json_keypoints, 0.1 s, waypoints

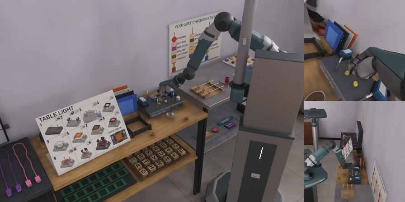R 31 614 107, -18 23 -95, 23 95 19, 1, tips 15 40 123, 23 56 125, 7 56 125. Base. Camera -1382 152 1033, 79 30 -54, 33 -94 -3
{"arm": {"points": [52.7, 586.3, 221.4, 28.3, 604.4, 104.9, 33.1, 624.0, 108.8], "thumb": [15.3, 40.2, 123.5], "index": [23.2, 55.7, 124.6], "middle": [6.8, 55.8, 124.8]}, "base": [0.0, 0.0, 0.000]}

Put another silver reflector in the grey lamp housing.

{"arm": {"points": [53.2, 587.5, 204.0, 28.4, 604.8, 87.4, 33.1, 623.9, 91.0], "thumb": [17.2, 57.3, 116.3], "index": [22.0, 48.3, 121.7], "middle": [6.1, 47.7, 119.9]}, "base": [0.2, 0.0, 0.000]}
